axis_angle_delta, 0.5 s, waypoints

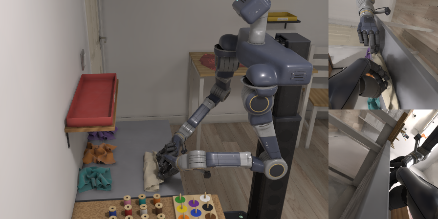R 416 -48 37, 94 31 -11, -31 95 4, 0, tips 16 43 121, 23 56 124, 6 54 123, -10 43 56, -22 42 51. L 413 104 32, 67 -3 -75, -1 100 -4, 0, tips 16 -46 122, 24 -57 125, 6 -51 123, -10 -43 56, -22 -42 51. Base. Camera 508 1289 942, -8 -89 -44, -100 9 0

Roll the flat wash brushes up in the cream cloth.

right position: -0.2 0.0 -0.1; gripper: 1.4; thumb: -0.1 -1.2 0.4; index: 0.1 0.6 0.1; middle: 0.0 0.6 0.2; ring: 0.0 -0.2 0.6; little: 0.1 -0.2 0.7
left position: -0.1 0.1 -0.1; thumb: 0.1 -1.3 -0.6; index: -0.2 0.9 -0.3; middle: 0.0 0.4 -0.2; ring: 0.0 0.0 0.0; little: 0.1 0.1 0.1
base: 0.0 0.0 0.0
